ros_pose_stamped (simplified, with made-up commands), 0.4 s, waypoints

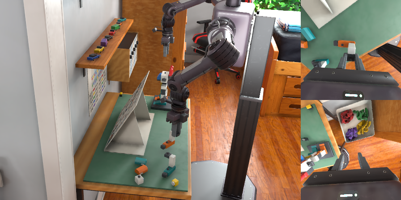R 456 -310 251, 0 0 -100, 5 -100 0, 44. L 191 375 109, 0 0 -100, -41 -91 0, 23. Base. Camera -101 1712 954, 27 -85 -45, -94 -32 4
right_pose: {position: {x: 0.4559, y: -0.3098, z: 0.2510}, orientation: {x: 1.000, y: 0.025, z: 0.001, w: 0.002}}
right_gripper: {position: 0.0438}
left_pose: {position: {x: 0.1913, y: 0.3751, z: 0.1089}, orientation: {x: 0.978, y: -0.211, z: 0.002, w: 0.000}}
left_gripper: {position: 0.0233}
base: {forward: 0.0000, left: 0.0000, turn_left: 0.000}

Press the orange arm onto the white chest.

right_pose: {position: {x: 0.4571, y: -0.3098, z: 0.2504}, orientation: {x: 1.000, y: 0.025, z: 0.000, w: 0.002}}
left_pose: {position: {x: 0.2529, y: 0.2533, z: 0.1366}, orientation: {x: 0.962, y: -0.274, z: -0.001, w: 0.001}}
left_gripper: {position: 0.0176}
